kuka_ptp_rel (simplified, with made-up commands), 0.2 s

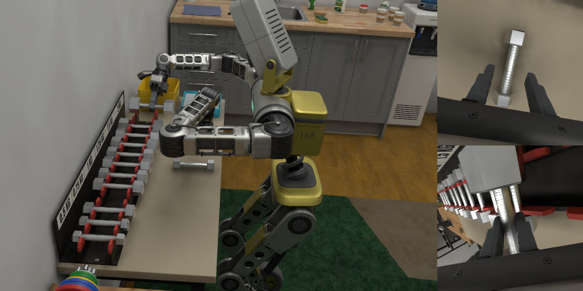R joints 72 65 -70 79 124 -75 10, 502 -300 125, 14 70 -70, 0 -71 -70, 19. L joints 86 5 -88 117 74 -99 112, 312 -45 100, 25 1 -97, 2 -100 -1, 46. Torso joints 371. Base. Camera 223 1333 942, 0 -86 -52, -100 -3 5

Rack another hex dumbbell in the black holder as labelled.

R: PTP_REL {A1 1.39, A2 -4.29, A3 0.10, A4 -10.18, A5 -0.12, A6 -4.57, A7 -4.38}
R: GRIP(0.0)
L: PTP_REL {A1 0.60, A2 -0.62, A3 -0.62, A4 -0.08, A5 0.38, A6 0.70, A7 0.83}
SET_torso({t1 0.8})
